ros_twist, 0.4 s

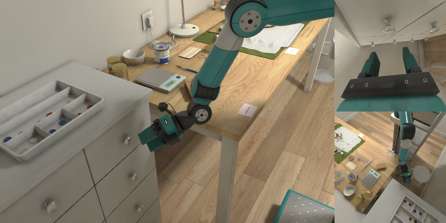R 696 341 16, 57 71 -41, 0 -50 -87, 56. Camera 224 842 640, 49 -63 -60, -81 -58 -5

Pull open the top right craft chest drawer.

twist: {linear: {x: 0.014, y: 0.004, z: -0.003}, angular: {x: 0.00, y: 0.00, z: 0.00}}
gripper: {position: 0.056}
